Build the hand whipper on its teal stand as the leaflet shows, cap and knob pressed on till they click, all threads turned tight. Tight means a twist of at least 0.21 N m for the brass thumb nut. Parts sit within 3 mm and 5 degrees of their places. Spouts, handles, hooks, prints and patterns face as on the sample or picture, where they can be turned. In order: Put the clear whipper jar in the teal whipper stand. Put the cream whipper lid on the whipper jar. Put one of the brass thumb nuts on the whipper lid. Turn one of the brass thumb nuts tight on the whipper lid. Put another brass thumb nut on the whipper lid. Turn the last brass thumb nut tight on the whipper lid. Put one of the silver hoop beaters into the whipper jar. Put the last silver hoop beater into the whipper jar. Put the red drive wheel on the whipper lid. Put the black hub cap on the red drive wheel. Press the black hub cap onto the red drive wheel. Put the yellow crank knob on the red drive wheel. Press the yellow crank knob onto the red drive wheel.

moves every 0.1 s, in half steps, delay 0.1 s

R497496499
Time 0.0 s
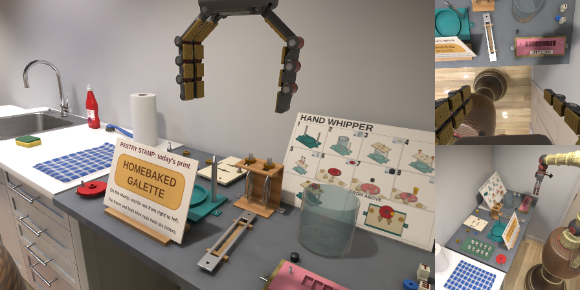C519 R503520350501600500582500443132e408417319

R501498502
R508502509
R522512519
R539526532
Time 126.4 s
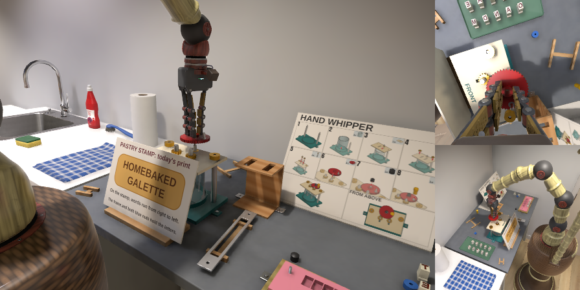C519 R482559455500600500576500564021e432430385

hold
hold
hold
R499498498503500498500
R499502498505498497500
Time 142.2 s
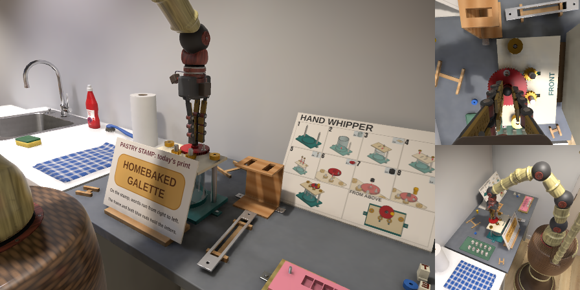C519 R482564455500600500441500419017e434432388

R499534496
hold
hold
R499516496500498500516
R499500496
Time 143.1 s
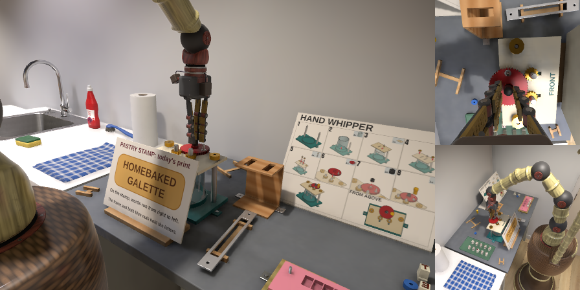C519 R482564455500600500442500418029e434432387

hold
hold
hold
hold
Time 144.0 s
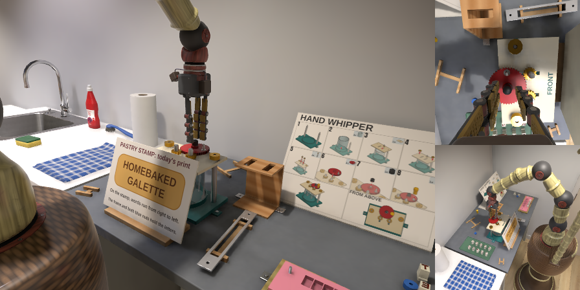C519 R482561454500600500442500418033e433430385

R504486502
hold
hold
R499498496500500500467
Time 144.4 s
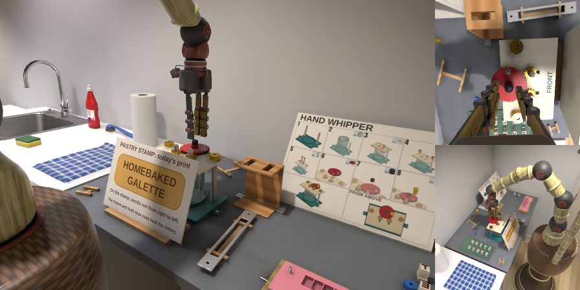C519 R482560455500600500442500418033e433430385

R499496496
hold
hold
hold
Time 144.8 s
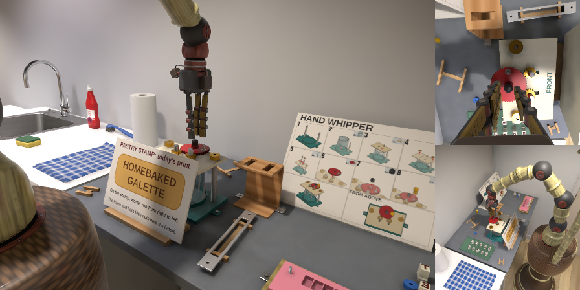C519 R482560455500600500442500418023e432430385

hold
hold
hold
R501498497
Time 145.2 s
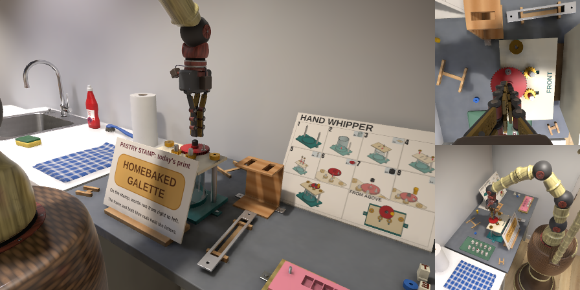C519 R482560455500600500442500418000e432430385

R501502497
R501508497
R501512497
R501510497
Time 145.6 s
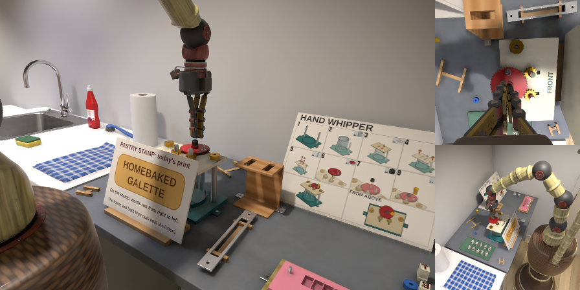C519 R482561455500600500442500418000e433431386

R499506496
R499500496
hold
hold
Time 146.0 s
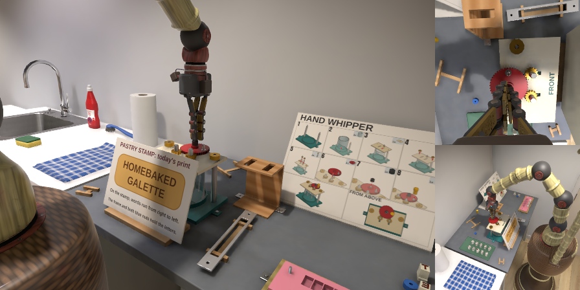C519 R482563455501600500442500418000e433431386

hold
R501500497
R501502497
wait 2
R501508497
R501514497
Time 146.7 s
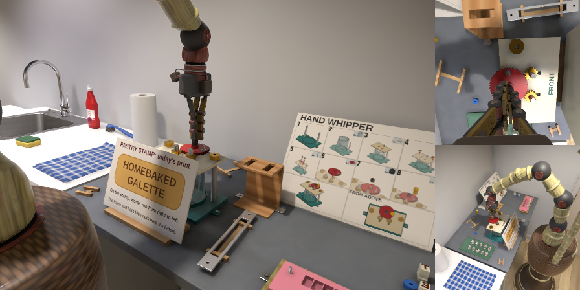C519 R482563455500600500442500418000e433431387

R501520497
R501528497
R501536497
R501542497
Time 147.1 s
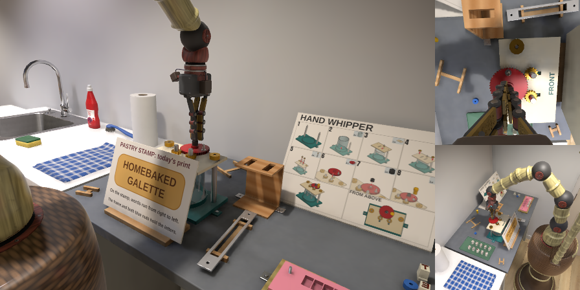C519 R482563455501600500442501418000e434432388

R499548496
R499552496
R499554496
hold
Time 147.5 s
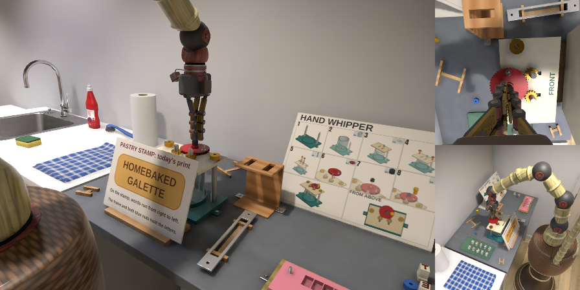C519 R482563455501600501442501418000e434432388

hold
R501546497
R501534497
R501516497
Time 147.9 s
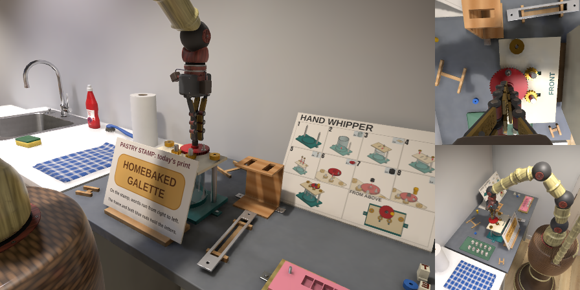C519 R482563455500600500442500418000e435432388

R501498497
R501488497
R501480497
R497480492
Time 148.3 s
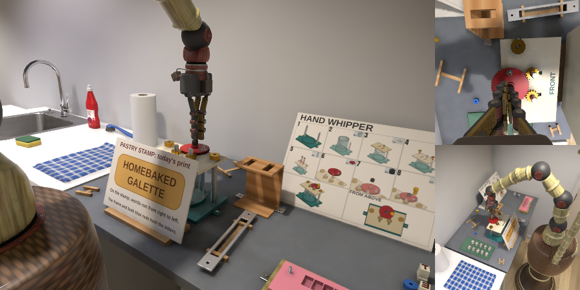C519 R483562456500600500442500418000e433431387

hold
R497494492
hold
hold
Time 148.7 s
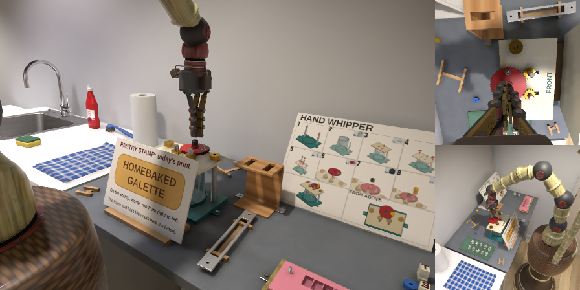C519 R482560455501600500442500418000e432430385

hold
R503488498
R509476499501498502540
R530472509501492502540
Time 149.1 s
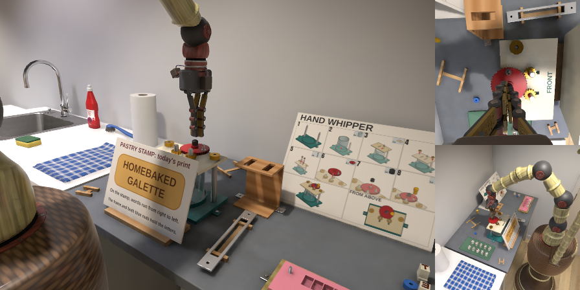C519 R483559455500600500442500418000e433430385

R557478519500482500540
R587500535500474500540
R605520547500470500540
R610544551500472500540
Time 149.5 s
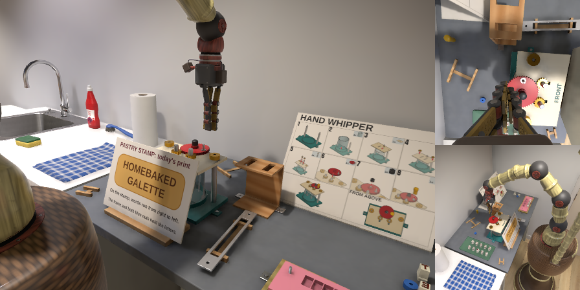C519 R498558462500600500456500410006e442436392

R608552552500472500538
R604558550502472499500
R603560551503472498500
R603562551503472498500
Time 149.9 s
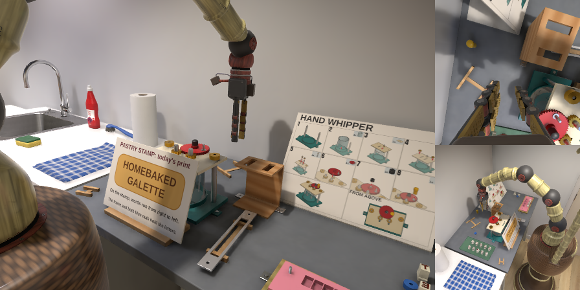C519 R520569473499600499474499403040e458451404

R603564551502474499500
R601564552501474497500
R595564551502476496500
R580560542503478498500
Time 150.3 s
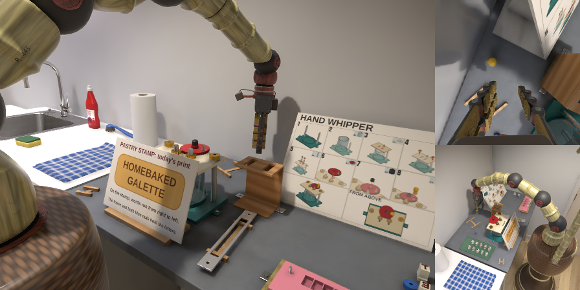C519 R538580483499600499490499401043e469468412

R561552529503484498500
R536540517503490498500
R516526509502494496500
R502510503
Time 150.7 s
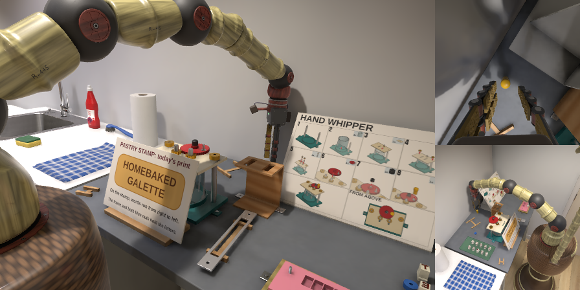C519 R549591488499600500500500400043e478486418

hold
hold
R497498499
hold
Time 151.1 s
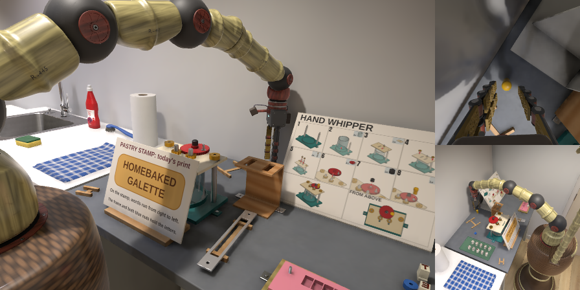C519 R550592489500600500501500400043e478488418

hold
hold
R494494499
hold
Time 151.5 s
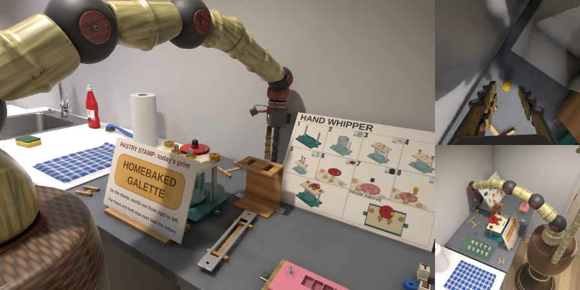C519 R550592489500600500501500400043e478488418

hold
hold
R498506497
R501516497
R501528497
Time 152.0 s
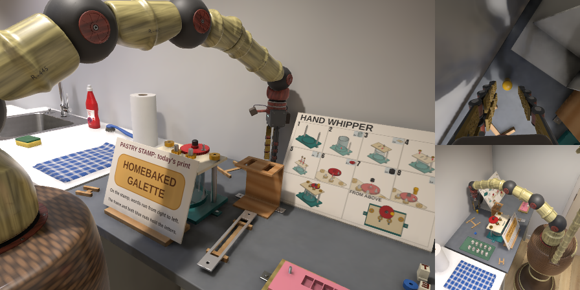C519 R549593489500600500501500400043e478489419

R502534499
R499534498
R498530497500500500460
R496518498500500500460
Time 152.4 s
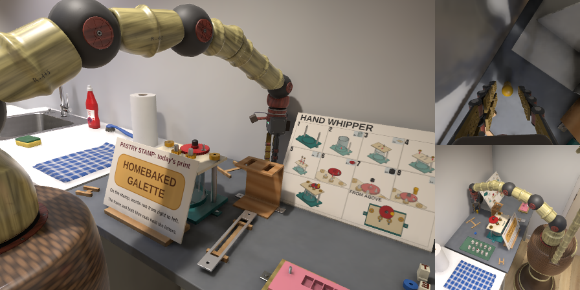C519 R550600489500600500500500400043e480494420

R496512498500500500460
R496504498
R498500497500500500460
hold
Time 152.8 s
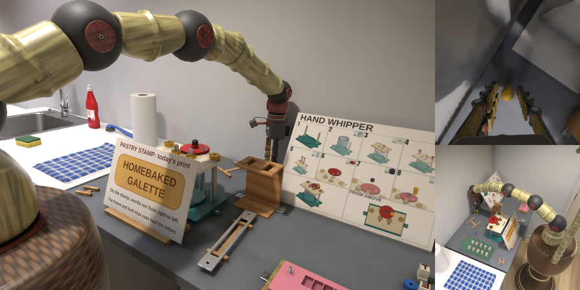C519 R550603489500600500500500400029e480495420

hold
hold
R497486499
R496474498
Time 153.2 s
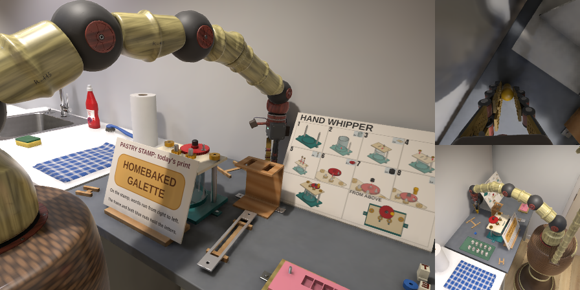C519 R550603489500600500500500400022e480495420

R487454492502504499500
R473440482502508499500
R452424469500514500500
R436418459498518501500
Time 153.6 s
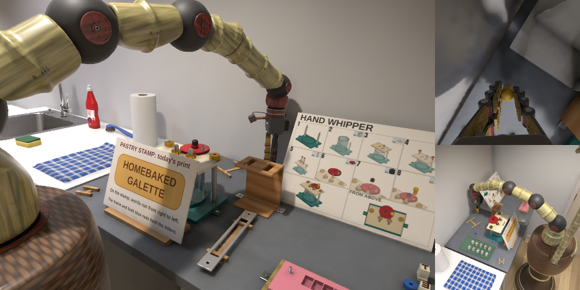C519 R547594487501600501497501400021e476482417

R423418451498522501500
R417420446498526501500
R414422442498526501500
R413422441498526501500
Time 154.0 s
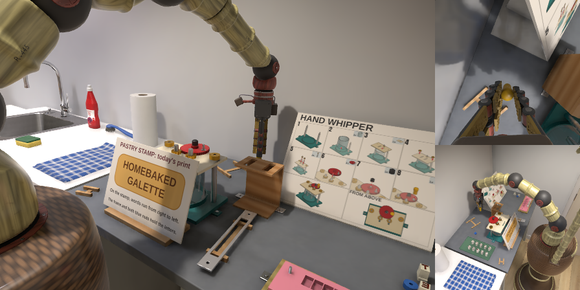C519 R532579477501600501481501402021e464459408

R413424441499526503500
R413426441498526504500
R414428438498526504500
R413430436497528502500
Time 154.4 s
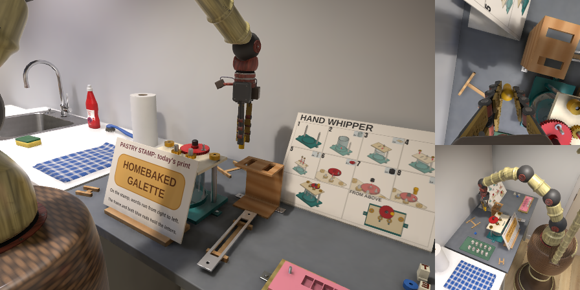C519 R514564466501600501464501407021e450442396

R413438436498526501500
R414448438498524501500
R424466443498522501500
R440482454497518502500
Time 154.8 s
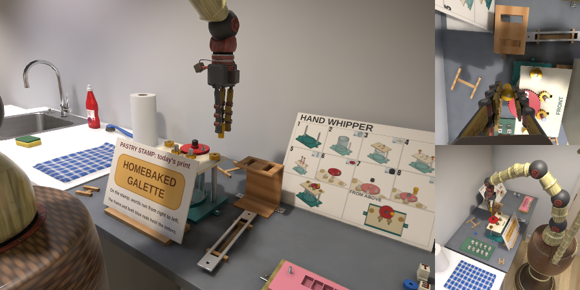C519 R497554453501600501448501414021e436430383

R462500470498512504500
R481510484499506503500
hold
R498502497
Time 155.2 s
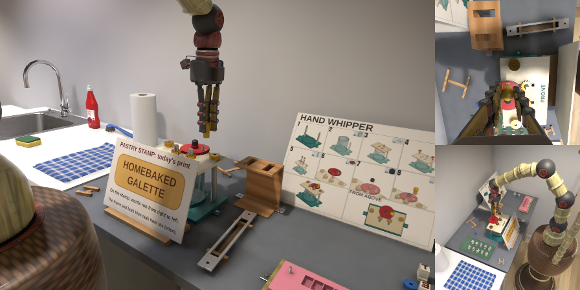C519 R490554448500600500442500419021e434429381

hold
hold
hold
R501496497
